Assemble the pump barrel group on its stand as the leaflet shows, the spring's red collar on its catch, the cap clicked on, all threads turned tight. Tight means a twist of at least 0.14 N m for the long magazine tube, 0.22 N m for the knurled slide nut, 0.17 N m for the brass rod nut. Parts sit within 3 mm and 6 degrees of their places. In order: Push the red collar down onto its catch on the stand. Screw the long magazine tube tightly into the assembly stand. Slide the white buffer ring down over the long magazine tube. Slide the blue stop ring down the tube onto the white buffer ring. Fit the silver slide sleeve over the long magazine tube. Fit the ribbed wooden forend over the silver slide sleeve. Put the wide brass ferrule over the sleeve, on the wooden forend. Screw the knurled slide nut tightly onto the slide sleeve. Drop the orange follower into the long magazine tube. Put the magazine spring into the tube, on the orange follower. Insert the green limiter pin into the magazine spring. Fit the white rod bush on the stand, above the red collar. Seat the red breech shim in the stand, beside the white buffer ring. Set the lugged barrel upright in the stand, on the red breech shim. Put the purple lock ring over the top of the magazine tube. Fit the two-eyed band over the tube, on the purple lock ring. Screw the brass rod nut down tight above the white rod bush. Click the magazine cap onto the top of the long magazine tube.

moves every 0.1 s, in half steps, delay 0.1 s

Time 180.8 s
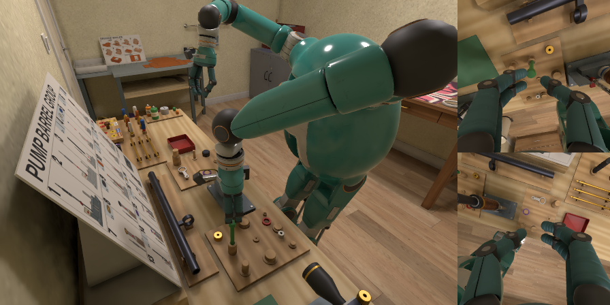C532 R478568464483597481425500566023t500480645i512520646m488519647e502510549 L504610361502600500485500599021t500519645i512482647m488481647e563515336

Rt500484505i500516504m500516504
Rt500468505i500530504m500531504
Rt500455500i500545500m500545500
Rt500461496i500536497m500536497
Ri500526495m500526495
Rt500488497i500513497m500513497
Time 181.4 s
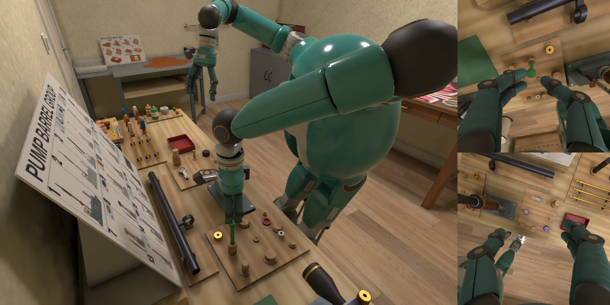C532 R478568464483597481425500566115t500432648i512565649m488565649e502510549 L504610361502600500485500599021t500519645i512482647m488481647e563515336

hold
hold
L502512500
L504524497
L505526497
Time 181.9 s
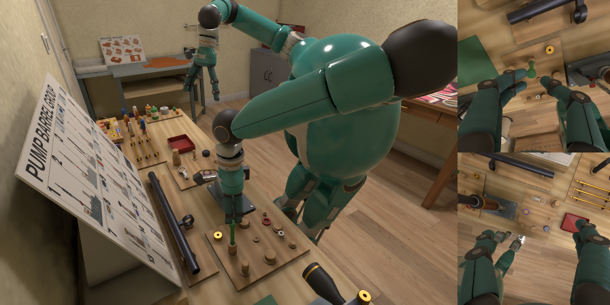C532 R478568464483597481425500566126t500424646i512574647m488574647e502510549 L504612361502600500485500599021t500519645i512482647m488481647e562516336

L502522498500498500500
L502522500
L500518500
L500510500
L500504500
